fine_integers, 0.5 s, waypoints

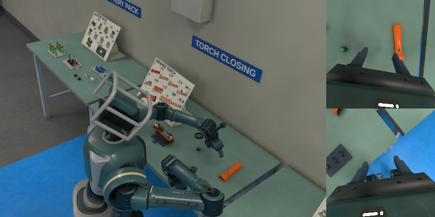R 344 -63 92, 41 -2 -91, -5 -100 0, 72. L 587 157 108, 39 9 -92, 21 -98 0, 70. Base. Camera -80 -1100 1339, 22 79 -58, 97 -23 5
34431,-6308,9195,30618,-710,6646,7197,58686,15724,10827,-30099,-3255,-6331,7000,0,0,0

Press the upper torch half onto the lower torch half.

34431,-6315,9191,30629,-707,6642,7197,65010,8413,6549,-28483,-7636,-6555,7000,-1,4,0
